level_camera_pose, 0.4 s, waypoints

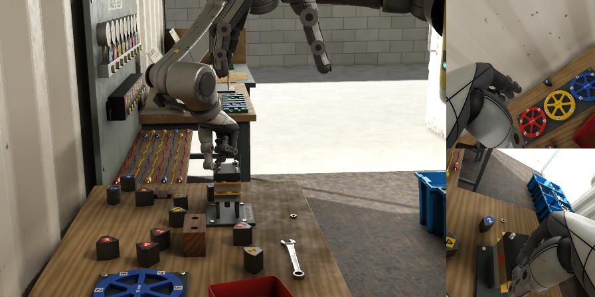R -22 371 1265, 0 100 0, 50 0 87, 0, tips 18 38 122, 19 61 124, 7 49 68, -11 47 60. L 59 84 729, 0 100 0, 100 0 2, 104, tips 9 10 133, 25 -112 135, 6 -113 135, -11 -113 131. Base. Camera 1349, 0 25 97, 100 2 0
R494593566500600500550500587000t500500500i500500500m500500500r500500500 L515521432500600500600500502104t500500500i500500500m500500500r500500500 B500500500

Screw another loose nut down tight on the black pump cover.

R495594566500600500600500510000t500511496i501490496
